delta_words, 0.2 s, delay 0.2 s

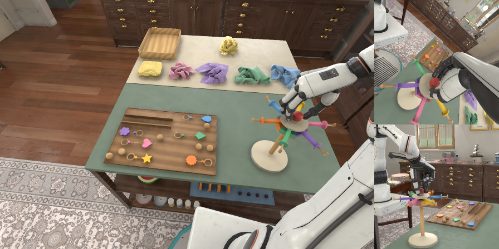R 398 499 434, 0 100 2, -100 0 8, 38, tips 22 37 176, 34 96 178, 8 96 178, -14 57 94, -30 55 85. Base. Camera 1588, 0 79 62, 100 0 0

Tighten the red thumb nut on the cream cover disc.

R right 0 tipaway 0 close 2t500501501i500497500m500497500r500500500l499501499 B500500500
